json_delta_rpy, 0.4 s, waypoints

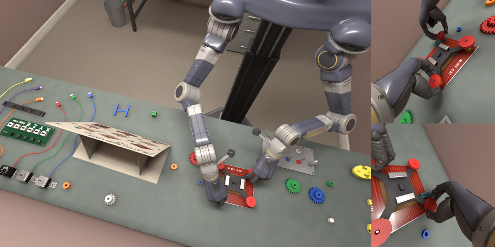R 609 -38 46, 0 0 -100, 70 71 0, 35, tips 14 21 124, 24 71 125, 6 71 125, -10 40 60, -21 40 54. L 472 98 46, 0 0 -100, -97 26 0, 35, tips 15 -21 124, 24 -71 125, 6 -72 125, -10 -40 60, -21 -39 54. Base. Camera 789 -143 921, -45 -12 -88, -32 95 3

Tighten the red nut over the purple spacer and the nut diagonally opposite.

{"right": {"position": {"x": 0.2, "y": 0.3, "z": 0.3}, "rotation": {"roll": 0.0, "pitch": 0.0, "yaw": -41.9}, "grip": 0.21, "thumb": {"thumb_x": 1.8, "thumb_y": 16.5, "thumb_z": -3.2}, "index": {"index_x": -1.3, "index_y": -9.5, "index_z": -2.0}, "middle": {"middle_x": -0.2, "middle_y": -8.8, "middle_z": -2.8}, "ring": {"ring_x": 0.0, "ring_y": 1.0, "ring_z": -3.0}, "little": {"little_x": 0.0, "little_y": 1.0, "little_z": -2.0}}, "left": {"position": {"x": -0.3, "y": 1.4, "z": 0.1}, "rotation": {"roll": -0.3, "pitch": 0.3, "yaw": -42.1}, "grip": 0.21, "thumb": {"thumb_x": 0.8, "thumb_y": -16.8, "thumb_z": -3.3}, "index": {"index_x": -1.2, "index_y": 9.6, "index_z": -2.0}, "middle": {"middle_x": 0.0, "middle_y": 7.9, "middle_z": -2.1}, "ring": {"ring_x": 0.0, "ring_y": -1.0, "ring_z": -3.0}, "little": {"little_x": 0.0, "little_y": 0.0, "little_z": -2.0}}, "base": {"forward": 0.0, "left": -0.1, "turn_left": 0.0}}
